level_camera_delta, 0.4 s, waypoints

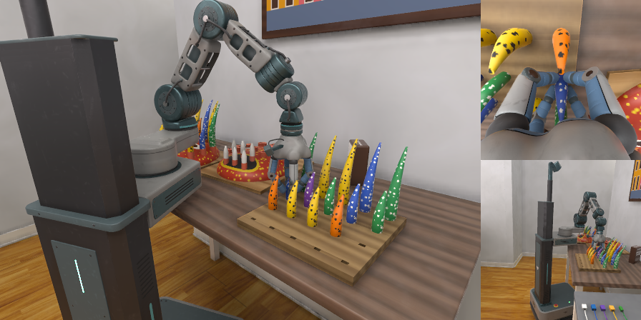R 134 344 765, 0 100 0, 1 0 100, 19, tips 0 -18 157, 20 0 157, 0 20 157, -19 0 157. Base. Camera 1203, -1 32 95, 100 3 0

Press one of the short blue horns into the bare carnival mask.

R500477503500500500484t500517491i476500486m500475486r522500487 B500500500
